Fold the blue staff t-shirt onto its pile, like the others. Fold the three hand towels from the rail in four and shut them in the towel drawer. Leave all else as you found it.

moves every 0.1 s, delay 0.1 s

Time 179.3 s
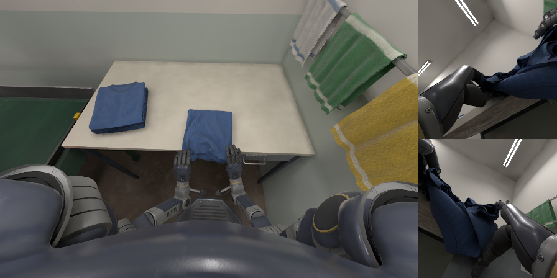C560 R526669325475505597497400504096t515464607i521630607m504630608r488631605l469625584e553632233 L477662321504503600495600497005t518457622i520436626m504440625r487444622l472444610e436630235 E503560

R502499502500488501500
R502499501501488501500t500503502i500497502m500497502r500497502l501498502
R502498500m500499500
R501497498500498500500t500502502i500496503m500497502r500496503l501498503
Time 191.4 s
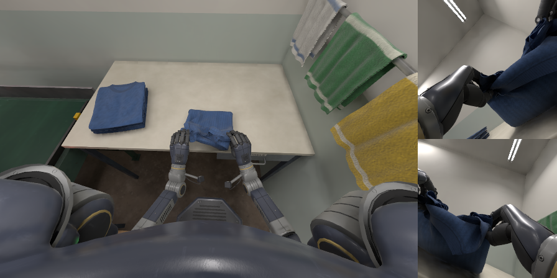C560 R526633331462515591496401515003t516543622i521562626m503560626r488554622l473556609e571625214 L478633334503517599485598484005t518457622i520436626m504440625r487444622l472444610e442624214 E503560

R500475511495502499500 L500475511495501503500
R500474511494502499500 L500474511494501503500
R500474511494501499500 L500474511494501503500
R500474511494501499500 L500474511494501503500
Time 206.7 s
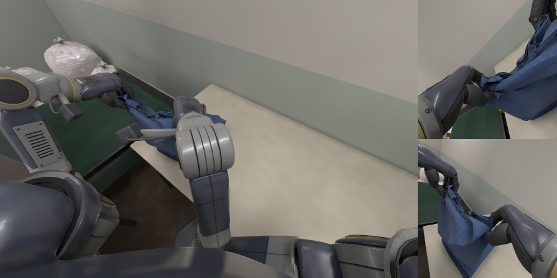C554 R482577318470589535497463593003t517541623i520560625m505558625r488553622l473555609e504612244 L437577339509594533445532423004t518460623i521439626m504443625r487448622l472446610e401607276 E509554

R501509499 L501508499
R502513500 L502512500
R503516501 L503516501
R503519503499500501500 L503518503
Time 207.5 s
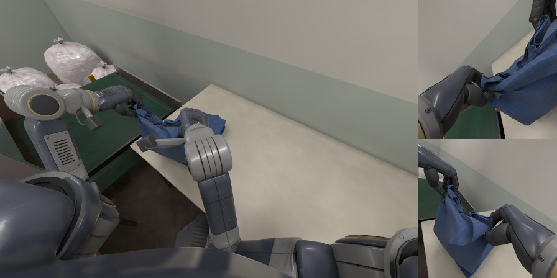C554 R483591322470590532499466594003t517541623i520560625m505558625r488553622l473555609e513620242 L439591344508595530445530422004t518460623i521439626m504443625r487448622l472446610e408615272 E509554

R509511515497502501500t502525488e499499504 L509511515497501501500
R509510517497502500500 L510510517497501501500
R510510518497502500500 L510509519497500502500
R511509519497502501500 L511509519497500502500
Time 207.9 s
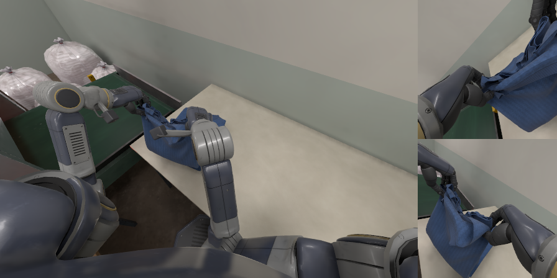C554 R487596330470591529502470595003t517541623i520560625m505558625r488553622l473555609e513619245 L443596351507596525444525421004t518460623i521439626m504443625r487448622l472447610e410614277 E509554

R510509519497502501500 L511509518497500501500
R510510518497502500500 L510510518497500501500e500495509
R509511516497502500500 L509511517498501501500
R509512515497502501500 L509511515498501501500
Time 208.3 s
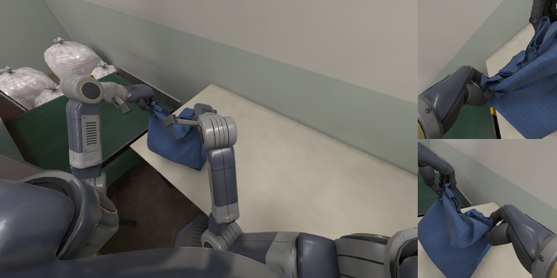C554 R491601338470592525505475597003t516541623i520559625m505558625r488553622l473555609e513618249 L447601360505598521443520420004t518460624i521439626m504443625r487448622l472447610e410612281 E509554

R509512515497502501500 L509511514497500501500
R509513514497502501500 L509512515497500501500
R508513514497502501500 L508513514498500501500
R508513514497502500500 L508513514498500501500
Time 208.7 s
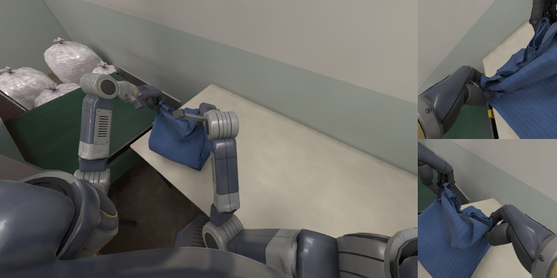C554 R494607345470593521508480598003t516541623i520559625m505558625r488553622l473555609e514618252 L450607366504599516442516420004t518460624i521439626m504443625r487448622l472446610e412612285 E509554

R508513514497502501500 L508513514497501501500
R508514514497502501500 L508513514497501501500
R508514514497502501500 L508513513498500501500
R508513513498502501500e498497506 L508513513498500502500
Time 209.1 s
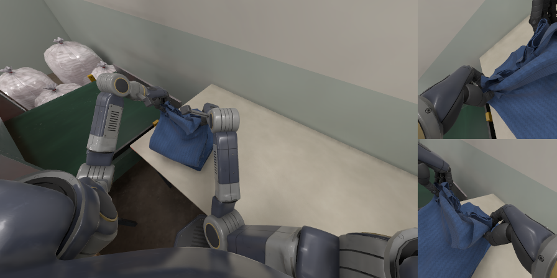C554 R497613352469594517511486598003t516540623i520559625m505558625r488553622l473555609e515617256 L453613373503599512442511420004t518460624i521439626m504443625r487448622l472446610e414610289 E509554

R507511510498502500500 L507511511498500501500
R505509507498501500500 L505508508498500501500
R503506505 L503505504
R503503503500501500500 L502503502
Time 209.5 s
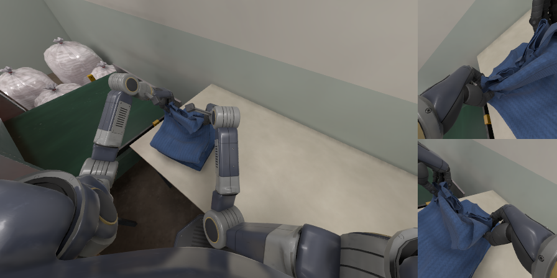C554 R499618356469594515513488598003t516540623i520559625m505558625r488553622l473555609e514617257 L455618377501600509441508419004t518460624i521439626m504443625r487448622l472447610e415609292 E509554

R502501500 L502501500
hold
hold
hold
hold
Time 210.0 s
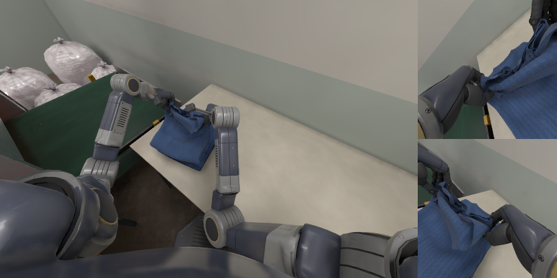C554 R500618357470594516514488598003t516540623i520559625m505558625r488553622l473555609e514617258 L456618378501600509441508419004t518460624i521439626m504443625r487448622l472447610e416609292 E509554

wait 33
R502500500 L501500500
R503502502499500501500 L502501502499500500500
R504504504 L504503505
R504506506499501500500 L505506507499501501500
R505509510498501500500 L506509510498501501500
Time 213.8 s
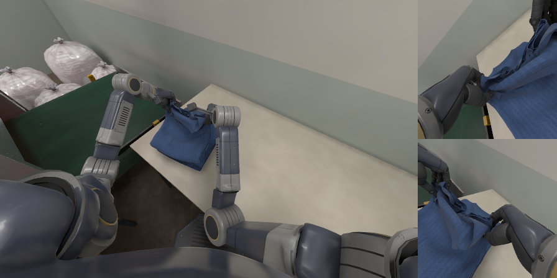C554 R501620358469594515514489598003t516540623i520559625m505558625r488553622l473555609e515616259 L457620379501600508441507419004t518460624i521439626m504443625r487448622l472447610e417609294 E509554

R507511512498501501500 L508510512498501501500
R508512512498502501500 L508511513498500501500
R508511513498502501500 L508512514498500501500
R507511513498501501500 L507511513498501501500
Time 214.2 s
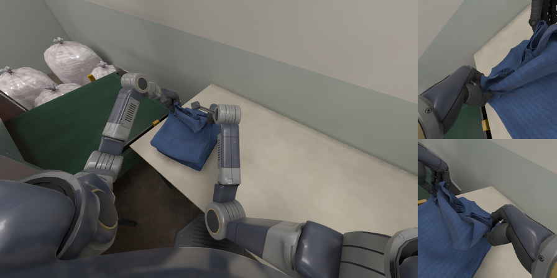C554 R503625364469594512516493598003t516540623i520559625m505558625r488553622l473555609e515615263 L459625385500600504440503420004t518460624i521439626m504443625r487448622l472447610e419606298 E509554

R507512512498501501500 L507511513498501501500e505492511
R507513512498502501500 L508512513e505491512
R507512512498502501500 L508512513498500501500e508492511
R508512512498502500500 L508512512498500501500
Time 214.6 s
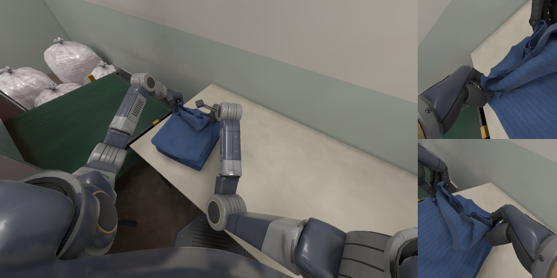C554 R506631370467594510519496598003t516540623i520559625m505558625r488553622l473555609e516613267 L462631392499600501440500420004t518460624i521439626m504443625r487448622l472447610e422603303 E509554

R508513512497502501500 L508511513498500501500
R507513512497502501500 L507512513498500501500
R507512512498502501500 L507512513498500501500
R507512511498501501500 L507512513498500501500
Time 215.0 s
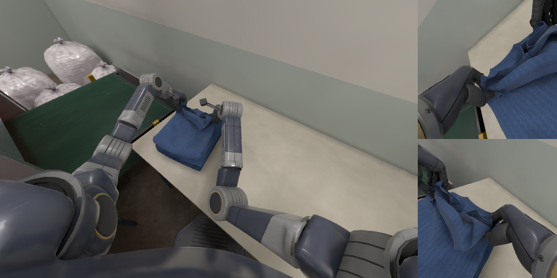C554 R509637376467594506521501598003t516540623i520559625m505558625r488553622l473555609e518611272 L465637398497600497439496421004t518460624i521439626m504443625r487448622l472447610e427599308 E509554

R507512511497501501500 L507512512498500501500
R506510510498502501500 L506510510498500501500
R505508507 L505508507
R503505504499501500500 L504505505500500501500t500473487i499520492
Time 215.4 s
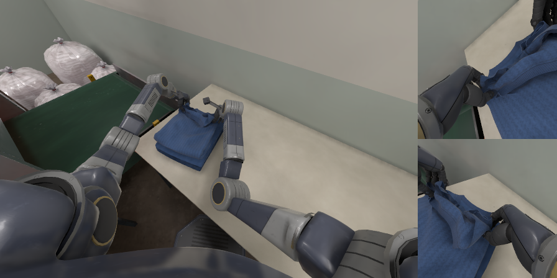C554 R511642381465594504523505597003t516540623i520559625m505558625r488553622l473555609e519609276 L468642403496600493439492421005t519460624i521439626m504442626r487448622l472447610e433595313 E509554

R502503502 L503503502m500509496
L501502500500500500500
hold
L501501499i497520492
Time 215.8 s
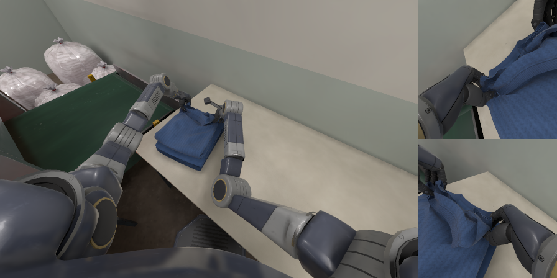C554 R511643382465594503524505597003t516540623i520559625m505558625r488553622l473555609e520609278 L468643404496600492440491421005t519460623i523439626m503442626r487448622l472447610e434595314 E509554

hold
hold
L501501499
hold
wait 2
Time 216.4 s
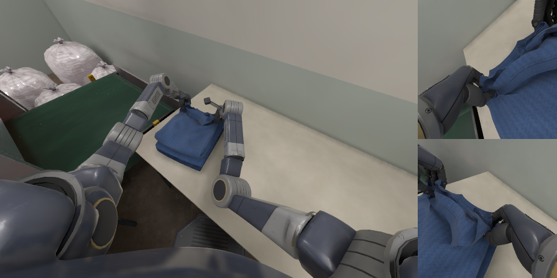C554 R511643382466594503524505597003t516540623i520559625m505558625r488553622l473555609e520609278 L468643405496600492439491421005t519460623i520438626m503442626r487448622l472447610e434594314 E509554

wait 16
R502498501502500499500i500483494 L502500499502500499500
R502497502504500499500t502518492i500488496m500495498r500502500l500502500 L503498500503500498500t499481492i500516494m501506497r500498500l500498500
R501497502504500498500t500503498i500496498m499500499r500507500l500506500 L503497501504500497500t497496498i500507497m501500498r500493500l501494500
R501497502504500498500t499493501i500501500m499503501r500508500l499508500 L503497501505500496500t497505501i500502499m501497500r500493499l500493500
R501497502505500498500t499489501i500506500m500507500r500508500l499509500 L503497500505500496500t496511501i500497499m501494500r500490500l501492500
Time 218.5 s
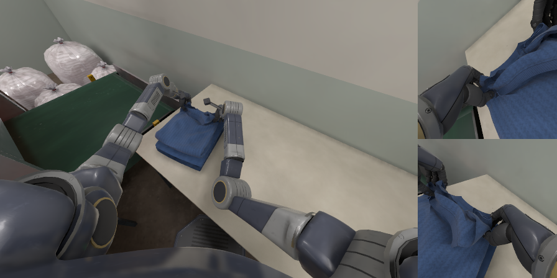C554 R512642383468594508524500597005t516539623i521559625m504558625r488557622l473559609e520610276 L469642405499600497439497421008t518462624i521438626m504441625r487443622l473443609e433597313 E509554

R501496502505500498500i501504500m500505500l500505500 L504496500504500496500i500499499m500496500r500495500l500494500
R501496502505500497500t499490501i500507500m500506500r500507500l501506500 L504495499504500496500t497511500i500495499m500493499r500493500l500493500
R501496502506500497500t500496500i500503500r500504500 L503496499505500496500t498507500i500497500m500497500r500496500
R501496501506500498500t500496500i500504500m500505500r500506500l500506500 L503497500505500496500t500505500i500495500m500496500r500494500l500493500
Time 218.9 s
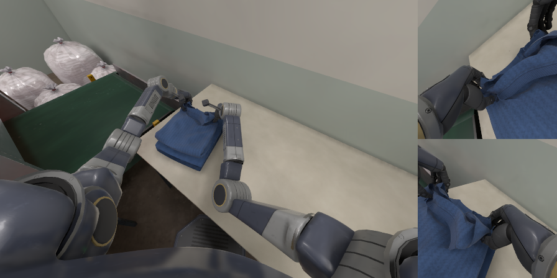C554 R512641385472595515524492597024t515527625i521566625m504566625r488566622l472567609e520612274 L471641406505600504439506421026t514474625i521434625m504434625r487435621l473434610e432600310 E509554

R500496502505500498500 L503496500505500496500i500496500m500497500r500495500l500494500
R500497503506500497500t500496500i500504500m500504500r500505500l500505500 L504496500505501496500t501502500i500496500m500496500r500495500l500495500
R500497503506500497500i500504500m500503500 L504497501505501495500t501502500i500497500m500496500r500496500l500496500
R500496503507500497500t500496500i500504500m500504500r500504500l500504500e498501497 L505497501506501495500t501503500i500497500m500496500r500497500l500496500
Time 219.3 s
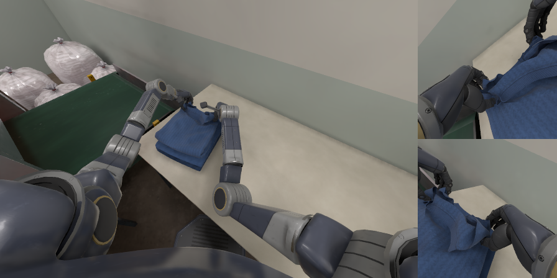C554 R512640387475594524523482596032t515523624i521570625m504571625r488571622l472573609e521613272 L472639407511599511439516422034t515478624i521429625m504429625r487428622l472427610e431603307 E509554

R500496504507500497500t500497500i500503500m500503500l500503500 L505496501506501494500t500503500i500497500m500496500r500497500
R500496505507500497500t500496500i500504500m500504500r500504500l500504500 L505496502506501494500t500503500i500496500m500497500r500497500l500497500
R500497506508500497500t500496500m500503500 L506496503506501494500t500503500i500496500m500497500r500497500l500497500
R500497506508500497500t500496500i500504500m500504500r500504500l500504500 L507496503505501494500t500504500i500496500m500497500r500496500l500496500
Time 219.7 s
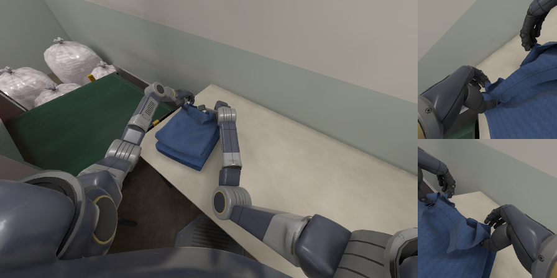C554 R512638390480592534522471593041t514519624i521575625m504575625r488576622l472578609e521614271 L474638409520596520440528425042t515481624i521425625m504425625r487424622l472423610e432606305 E509554

R500496506507500497500t501497500i500503500m500503500 L506497503505501495500i500497500m500497500
R500496506506500497500t501496500i500504500m500504500r500504500l500504500 L506497503505501495500t500504500i500497500m500496500r500496500l500496500
R501497506505500497500i500503500m500503500 L506496503505501495500t500503500i500497500
R501498506505500498500t500496500i500503500m500503500r500503500l500503500 L506497503505501496500t500504500i500497500m500497500r500497500l500497500
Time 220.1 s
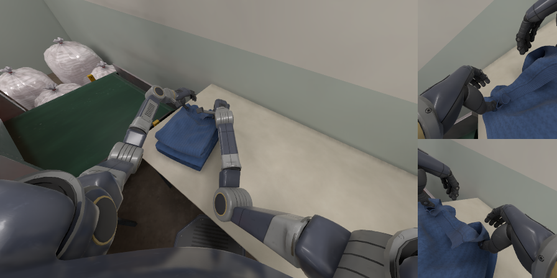C554 R512637393484589543520461590050t515514624i521579625m504580625r488580622l472582609e521615271 L477637411529592526442539428050t515486624i521421625m504420625r487420622l472418610e434608305 E509554

R502498506505500498500t500496500i500503500m500503500r500503500l500503500 L506498503505500496500i500497500m500497500r500497500l500497500
R502498506504500498500i500503500m500503500r500503500l500503500 L506498503504501496500t500503500i500497500m500497500r500497500l500497500
R502497507504500499500t500497500i500503500m500503500r500504500l500503500 L507498503504501497500t500503500i500497500m500497500r500497500l500497500
R503498507504500499500t500497500i500503500m500503500 L507498504504501497500t500503500i500497500m500497500r500497500
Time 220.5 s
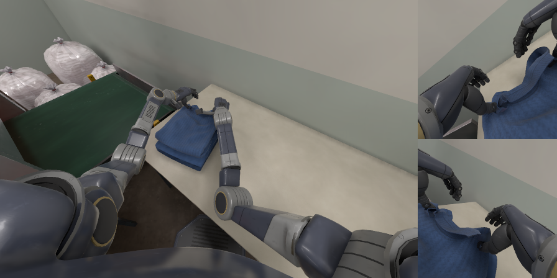C554 R512636397487587548519454587058t515510624i521583625m504583625r487584622l472586609e522614272 L480636413535588532443547432058t515489624i521417625m504417625r487416622l472414610e436609305 E509554

R503498507503500498500t500497500i500504500m500504500r500503500l500503500 L507498504504501497500t501504500i500497500m500497500r500496500l500498499
R503498508503500499500t500497500r500503500l501502500 L507497504504501497500i500497500m500497500l501498499
R503498507503500499500r500502500 L507498504503500497500t500502500
R503499504 L504499502502500499500t500501500l500499500
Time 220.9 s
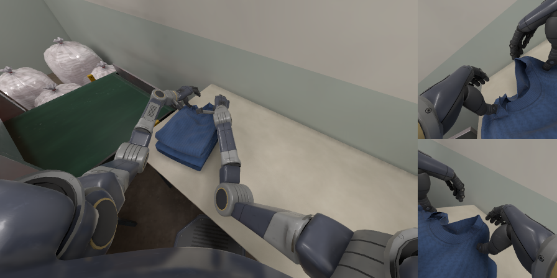C554 R513636401488584553518450585065t515507624i521587625m504587625r487588622l472590609e522613274 L483635416539584537445553436065t515493625i521413625m504413625r487412622l473411609e439608306 E509554

Rl500501500 L501498499501500500500
L501498498
R500499498
hold
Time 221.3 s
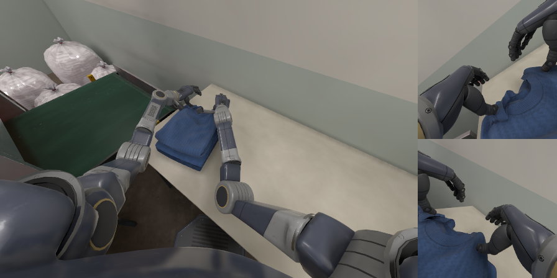C554 R513636402489584553517449584066t515506624i521587625m504587625r487588622l473590609e522613274 L483635417540584538445554436066t515494625i521413625m504413625r487412622l472410609e439608306 E509554

hold
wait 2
L501498498i500501500m500501500r500501500l500501500
L500495496t500497500i500502500r500506500l500506500
L498493493t500492500i500505500m500502500
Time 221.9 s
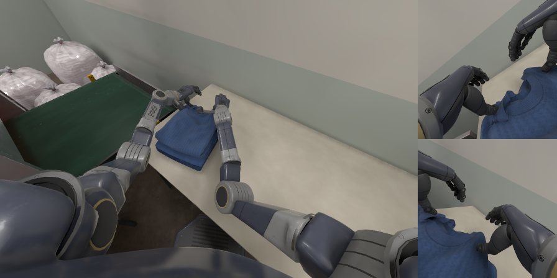C554 R513636402489584553517449584066t515506624i521587625m504587625r487588622l473590609e522613274 L483635416540584538445554436065t515493625i521414625m504413625r487414622l472413609e439609305 E509554

L497493491t500497500i500502500m500501500
L498495490t500490499i500506500m500504499r500504500l500503500e493503495
L498497489t500499500i500502500m500501500r500502500l500502500e493505493
L496500487t500493500i500505500m500503500r500503500l500503500e494507491
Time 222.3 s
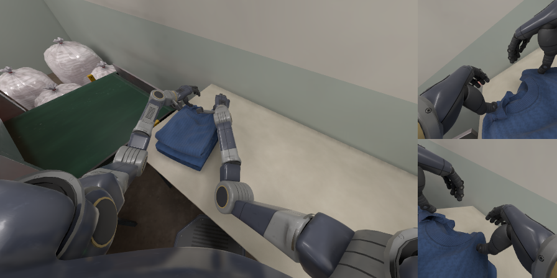C554 R513636402489584553517449584066t515506624i521587625m504587625r487588622l473590609e522613274 L482633412540584538445554436052t515485624i521419625m504416625r487420622l472418609e436611302 E509554

L497502487t500503500i500499500r500498500l500498500
L498502489l500497500
L499505493
L500508496t500503500r500498500l500498500
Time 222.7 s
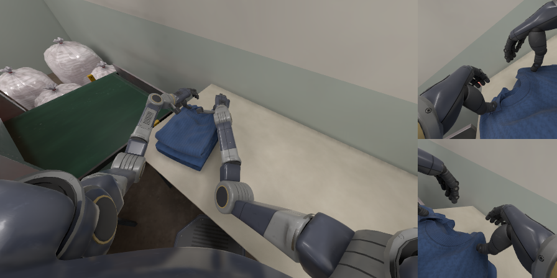C554 R513636402489584553517449584066t515506624i521587625m504587625r487588622l473590609e522613275 L480635408539584538445554436054t515487624i521419625m504418625r487418622l472416609e435614298 E509554

L502508498i500499500
L502507499t500503500i500498500m500498500r500498500l500498500
L502503501t500502500
L503499503501500500500t500503500i500497500m500497500r500497500l501499500
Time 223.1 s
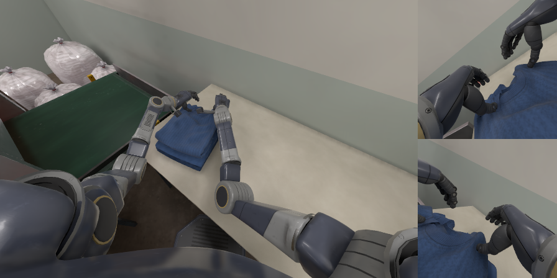C554 R513636402489584553517449584066t515506624i521587625m504587625r487588622l473590609e522613275 L481638409540584537445554436058t515489624i521417625m504417625r487416622l472414609e436615298 E509554

L504497506502500499500t500503500l501499500
L506497509t500504500i500497500m500497500r500497500l501500501
L507498511502500500500t500504500
L507498512502500499500t500504500i500497500m500497500r500497500l500499500
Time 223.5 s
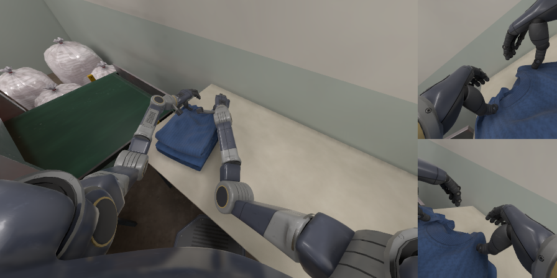C554 R513636402489584553517449584066t515506624i521587625m504587625r487588622l473590609e522613275 L483637413540582539446556438065t515494624i521414625m504414625r487413622l473413610e438612302 E509554

L507497511502500499500t500504500l500497499
L506497510502500499500t500504500i500497500m500497500r500497500l499495498
L506498510502500499500t500501500
L506497510503500499500t500501500i500497500m500497500r500498500l499495498
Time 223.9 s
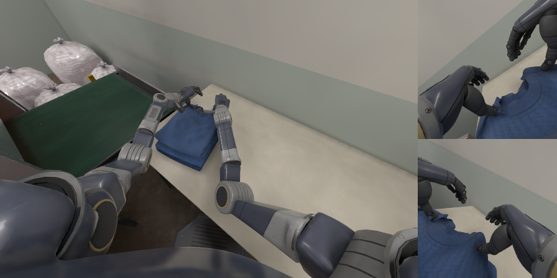C554 R513636402489584553517449584066t515506624i521587625m504587625r487588622l473590609e522613274 L485637418542581541447559439072t515498624i521410625m504410625r487410622l473411609e441608307 E509554

L506497510
L506497510502500500500t500502500i500498500m500497500r500497500l499495498
L506498510503500499500
L505498510t500502500i500497500m500498500r500497500l499494498
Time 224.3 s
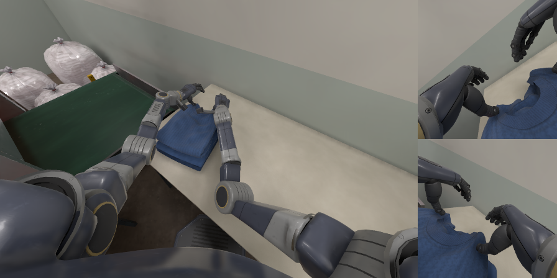C554 R513636402489584553517449584066t515506624i521587625m504587625r487588622l473590609e522613274 L488636424543578544448562442077t515499624i521408625m504407625r487407622l473410609e446602312 E509554

L505498510502499499500
L505497508t500501500m500499500l500496498
L505498503502500500500
hold
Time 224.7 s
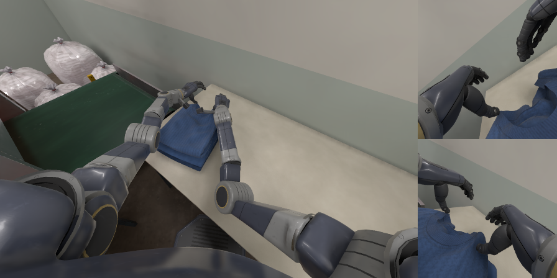C554 R513636402489584553517449584066t515506624i521587625m504587625r487588622l473590609e522613274 L490636428544577546449564443080t515501624i521406625m504406625r487405622l472405607e450593317 E509554

Ll500501501
hold
Ll500501500
L500498497l500499500
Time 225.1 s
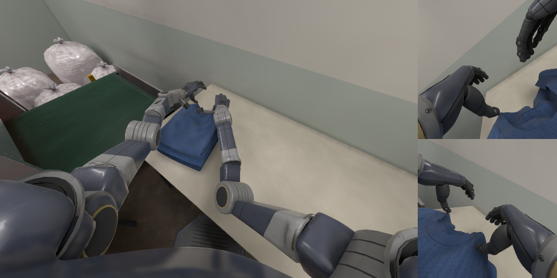C554 R513636402489584553517449584066t515506624i521587625m504587625r487588622l473590609e522613274 L490636428544577547448564443080t515501624i521406625m504406625r487405622l472406607e450593317 E509554

Lm500499500l500498499
R501497499 L500496497l500499500
R501494498t500499500i500502500m500502500r500502500l500501500 L500494497t500501500i500499500m500499500r501498500l500499500
R501491498 L499491497l500499500
R501489498t500497500i500503500m500503500r500503500l500502499 L498488495t500503500i500497500m500498500r500497500l500498499
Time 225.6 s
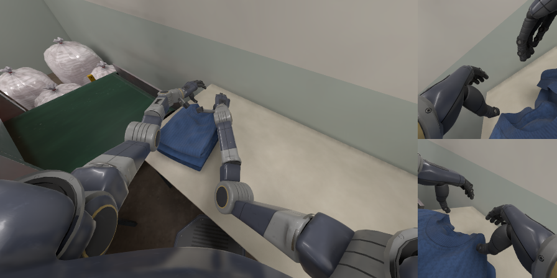C554 R513634402489584553517449584068t515506624i521589625m504589625r487589622l473590609e522613274 L489634428544577547448564443082t515502624i521405625m504405625r488404622l472404607e449595317 E509554

R502486497 L497485493t500502500i500498500
R502485496t500496500i500503500m500503500r500503500l500504498 L496485492t500503500i500497500m500497500r500497500l500497499
R502485496l499505498 L494484492r500498500
R502486495500501499500t500496500i500504500m500504500r500503500l499506498 L494485491499500500500t500502500i500498500m500497500r500498500l500498499
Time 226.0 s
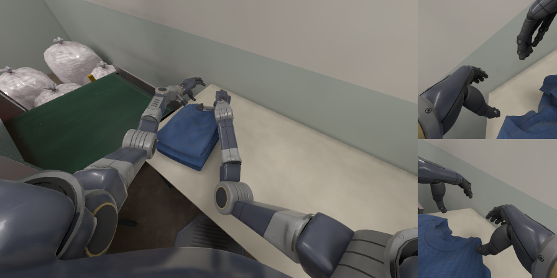C554 R514628401489584553517449584075t515502624i521592626m504592625r487593622l473590609e522613274 L487628426544577547448564443089t515505624i521401625m504402625r488401622l472401605e445601312 E509554

R502486494499502497500l499506498 L493486490498499501500
R501486492497503495500t500497500i500503500m500503500r500504500l499506498 L492487488497498502500t500502500i500498500m500497500r500498500e483506492
R499486487496503494500 L490486486496497503500e480505492
R498487482496503494500t500497500i500503500m500503500r500503500l500503499 L488486484496497503500t500502500i500498500m500498500r500498500l500498499
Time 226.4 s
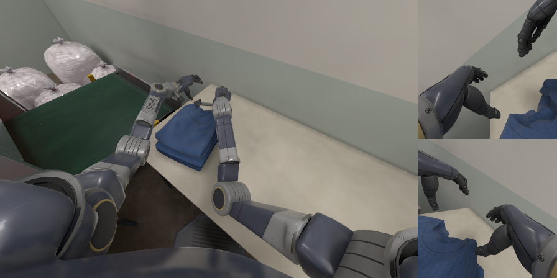C554 R514622397497586550517451585083t515498624i521596626m504596625r487597622l472596607e519611273 L483623421540580544448560439094t515507624i522399625m504399625r487399622l472400605e437605308 E509554

R497487478496504493500r500502500 L487486482496497503500
R497487476495504493500t500497500i500503500m500504500r500503500l500503498 L486487480495497503500t500502500i499499500m500498500r500498500l500498499
R496488474495503493500 L484487478495497503500
R495489472495503493500t500497500i500503500m500503500r500503500l500503499e490500488 L483488477495497503500t500502499i500499499m501498500r500498500l500499499
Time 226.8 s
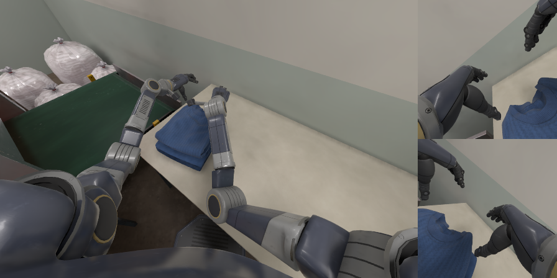C554 R513617387508589544517455588090t515494624i521600626m504600625r487600622l472599605e515612269 L476617413534585541449553432096t515510624i521397625m503397625r487397622l472398603e429608303 E509554

R495490470496504493500l500501500e489500487 L483488477496497503500t500501500
R494490470496504494500t500497499i500503499m500503500r500503500l500501500 L483490476496498503500t500501500i500497499m500498500r500498500l500498499
R494492471495504494500l500502499 L483491476495498503500
R494494473495503494500t501497499i500502499m500503500r500503500 L483493477495497503500t500502499m500498500r500498500l499496498
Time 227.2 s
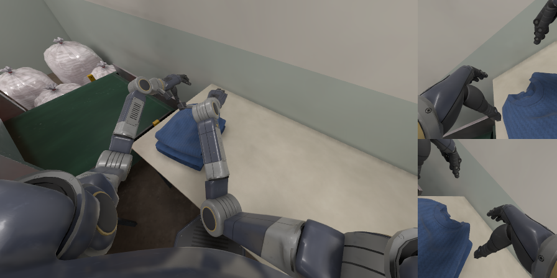C554 R510613374520591537518459589096t515491624i522603625m503603625r487603622l472601604e512612262 L468613403529589536450546427096t515511623i521396625m504395625r487394622l472397603e424610297 E509554

R494495474495502495500l500502499 L484495477496498503500l500498499
R495496475496502498500 L485495477496499503500
R495496475496501501500 L485495477496500503500e488499491
R494496474496500503500i499501500r500501500 L484496477496501503500
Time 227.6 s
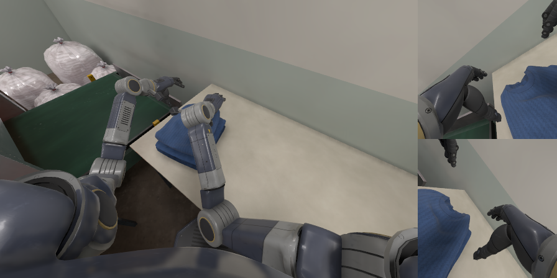C554 R508611363524592531519464591096t515489623i522604624m503604625r487605622l472603603e510613258 L460611393524592531449539423096t515512623i521395624m504394625r487393622l472396602e419612292 E509554

R494497474496500503500 L484496476496501503500
R494497474496500503500 L485497475496501503500
R493497474496500503500 L484497475496501504500
R493497474496500503500t500499500m501501500l500501499e494499488 L484497474496501504500
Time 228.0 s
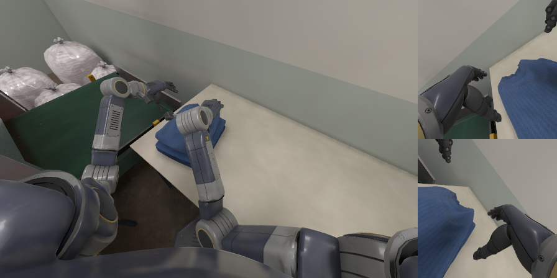C554 R504610351519595526520471593096t515489623i521605624m503604625r487606622l472603603e509614252 L452610382519595526447532422096t515512623i521395624m504394625r487393622l472396602e415613287 E509554

R493498474496500503500 L484497473496501503500
R492498474496500503500m500501500 L484498473496501503500
R491498473496500503500 L484498473496501503500
R492498475496500502500i500501500m500501500r500501500 L486498475497501503500
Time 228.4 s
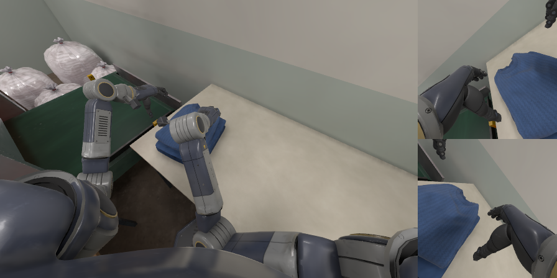C554 R500609340515597520522477595096t515488623i521605624m504605625r487606622l473601604e508615247 L445609371515597520444525421096t515512623i521395624m504394625r487393622l472396602e412614281 E509554

R494498480497500502500 L488498479497501502500
R496499486498500502500 L492499484497500502500e494499492
R498500490 L496499489
R499500494 L498499494
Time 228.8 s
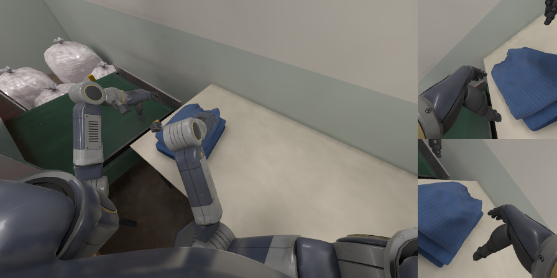C554 R498609333513598517522481596096t515488623i521606624m504606625r487607622l473601604e508615244 L440609363513598517444521420096t515512623i521395624m504394625r487393622l472396602e411615278 E509554

hold
hold
hold
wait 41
R504499498500499500500 L502499498
